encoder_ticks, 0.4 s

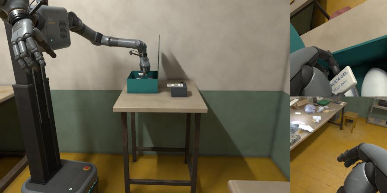R joints 55 125 -75 91 -81 39 -105, 485 -631 1214, 45 21 -87, 25 -96 -10, 96, tips 17 -13 122, 29 106 123, 6 107 125, -18 107 121. L joints 14 60 -17 84 81 -68 -54, 527 452 926, -9 18 -98, -56 81 20, 20, tips 17 -21 108, 26 -71 109, 6 -44 66, -13 -42 58. Torso joints 791. Base. Camera 940 -1247 1318, -22 93 -31, 97 23 -1
2673,3475,1194,3086,1131,2493,854,96,17,-13,122,29,106,123,6,107,125,-18,107,121,2207,2736,1857,3000,2975,1273,1435,20,17,-21,108,26,-71,109,6,-44,66,-13,-42,58,791,0,0,2048

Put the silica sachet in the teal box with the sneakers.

2673,3476,1193,3086,1131,2492,853,96,17,-13,122,29,106,124,6,107,125,-18,107,121,2226,2671,1817,2904,2948,1322,1374,6,17,-24,107,26,-67,108,6,-44,66,-13,-42,59,791,0,0,2048
